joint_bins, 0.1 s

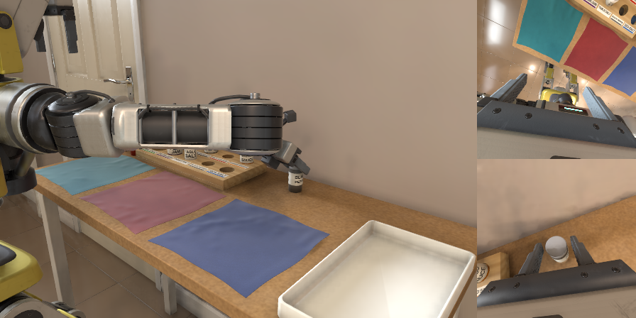R joints 101 74 -114 108 -143 54 78, 541 -427 69, 71 -29 -64, -37 -93 1, 54. L joints 132 31 -72 102 139 -115 89, 260 103 375, 0 0 -100, 0 -100 0, 110. Torso joints 332. Base. Camera -367 -769 426, 82 47 -33, 50 -87 0

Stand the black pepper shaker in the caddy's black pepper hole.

126 126 128 124 128 125 128 125 128 128 128 128 128 128 128 255 128 128 128 128
